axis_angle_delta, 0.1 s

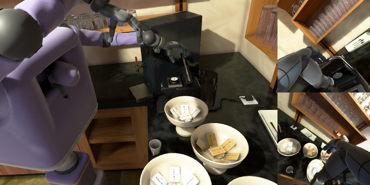R 409 71 1518, 0 0 -100, 100 0 0, 83, tips 17 -11 104, 26 92 107, 7 92 107. L 554 493 1256, 33 13 -94, -87 -34 -35, 51, tips 17 -7 106, 26 -73 107, 7 -73 107. Camera 626 -542 1728, -25 80 -55, 97 23 -11

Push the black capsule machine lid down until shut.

right position: -0.1 0.0 0.0; rotation: 0.34 -0.92 0.20 0.1
left position: -4.1 -0.8 -0.6; rotation: -0.37 0.93 0.00 2.2; gripper: 5.0; thumb: 0.0 0.0 0.0; index: 0.0 0.0 0.0; middle: 0.0 0.1 0.0
